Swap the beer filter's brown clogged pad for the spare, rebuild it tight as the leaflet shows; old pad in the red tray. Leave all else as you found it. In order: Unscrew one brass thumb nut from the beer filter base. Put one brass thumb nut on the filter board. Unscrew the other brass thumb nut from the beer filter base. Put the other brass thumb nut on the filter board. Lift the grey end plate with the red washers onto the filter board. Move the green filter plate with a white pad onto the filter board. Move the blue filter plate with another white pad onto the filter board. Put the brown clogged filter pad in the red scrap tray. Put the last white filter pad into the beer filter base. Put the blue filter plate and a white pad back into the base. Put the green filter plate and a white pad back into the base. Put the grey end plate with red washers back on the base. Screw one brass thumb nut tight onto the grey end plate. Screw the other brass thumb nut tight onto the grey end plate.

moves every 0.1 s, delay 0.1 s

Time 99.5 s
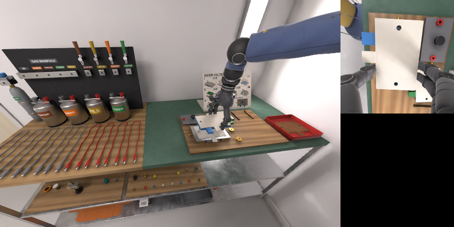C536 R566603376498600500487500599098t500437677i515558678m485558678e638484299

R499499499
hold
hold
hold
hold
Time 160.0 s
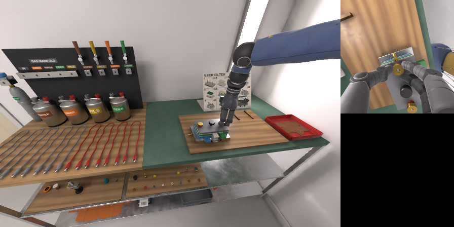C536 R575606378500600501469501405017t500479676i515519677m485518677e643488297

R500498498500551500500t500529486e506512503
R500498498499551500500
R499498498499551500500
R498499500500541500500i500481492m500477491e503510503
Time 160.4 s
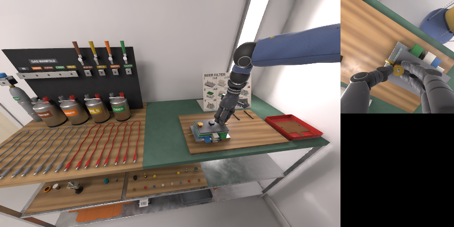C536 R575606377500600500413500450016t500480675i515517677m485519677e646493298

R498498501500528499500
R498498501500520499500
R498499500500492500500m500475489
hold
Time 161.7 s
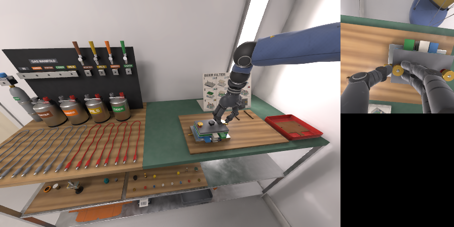C536 R575605377500600500402500481022t500476676i515520678m485522678e644489296

R500465493t500483500i500519500m500516500e500484487
R500461487t500484500i500518500m500515500e501479481
R501465475e500470471
R503471465i500505500m500505500e505472465
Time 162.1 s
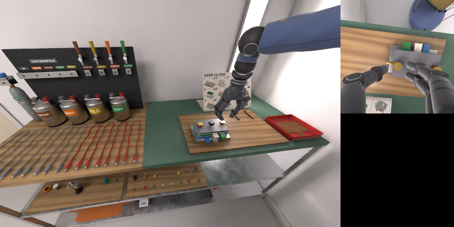C536 R576593374500600500402500481051t500462676i515535678m485536678e644482291

R504476458e513483464
R504479457e517491466
R504480459e517493467
R503480461e514493468
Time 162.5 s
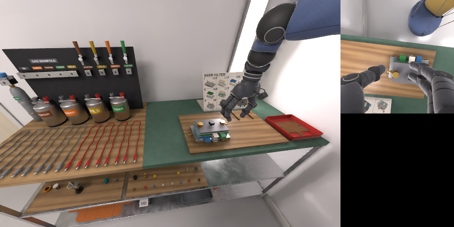C536 R578582358500600501402501481059t500458676i515540678m485540678e648473276

R502482466e508487468
R501487474499500500500e501483472
R500492485e499488483
hold
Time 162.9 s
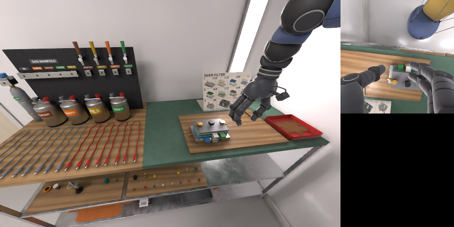C536 R580575343500600501402500481059t500458676i515540678m485540678e651466261

hold
hold
hold
hold
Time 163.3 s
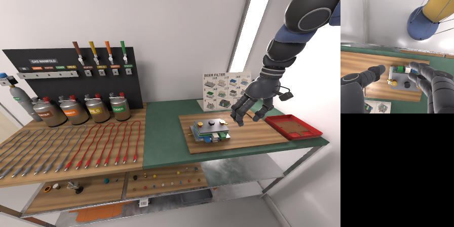C536 R580575343500600500402500481059t500458676i515540678m485540678e651466261

hold
hold
hold
hold
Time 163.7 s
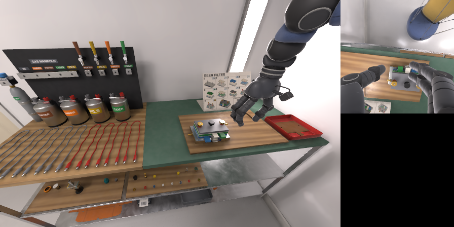C536 R580575343500600500402500481059t500458676i515540678m485540678e651466261

hold
hold
hold
hold
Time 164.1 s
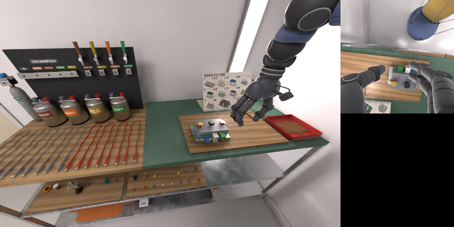C536 R580575343500600500402500481059t500458676i515540678m485540678e651466261

hold
hold
hold
hold
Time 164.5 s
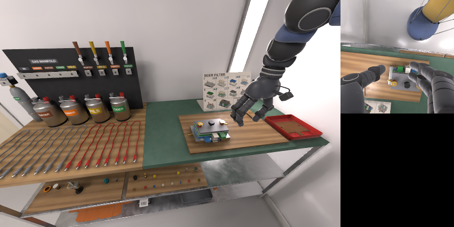C536 R580575343500600500402500481059t500458676i515540678m485540678e651466261

done
